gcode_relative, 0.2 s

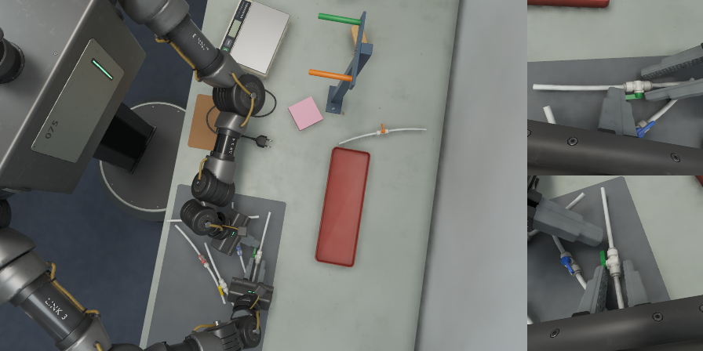R 567 -163 18, -16 71 -69, 98 21 0, 22. L 535 -112 25, 72 -3 -69, -4 -100 0, 0. Base. Camera 523 -44 1175, -4 10 -99, 90 43 1

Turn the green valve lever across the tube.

T1 G91 G1 X0.0 Y0.0 Z0.0 A0.0 B0.0 C0.0 S0.4
